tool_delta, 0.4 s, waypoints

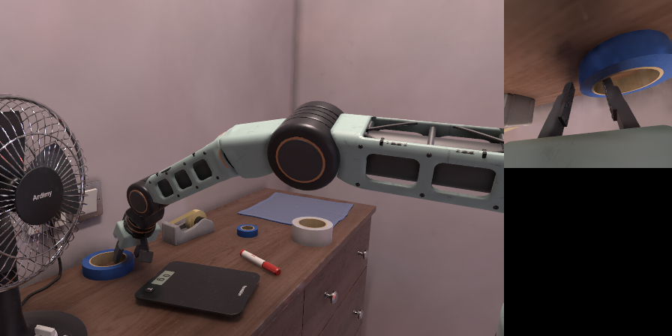R -295 395 843, -40 81 42, -72 0 -69, 42. Camera 406, 0 20 98, 100 -2 0

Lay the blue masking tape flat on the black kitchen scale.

R499500502500500500460
